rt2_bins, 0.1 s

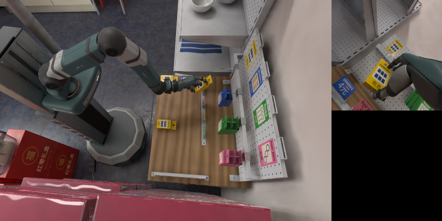R 694 214 148, 73 15 -66, 60 30 74, 52, tips 15 1 125, 15 91 126, 7 45 64. Base. Camera 679 -317 981, -16 38 -91, 97 22 -7

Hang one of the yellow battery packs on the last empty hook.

0 133 134 136 131 107 130 157 128 128 128 128 128 128 128 128 128 128 128 128
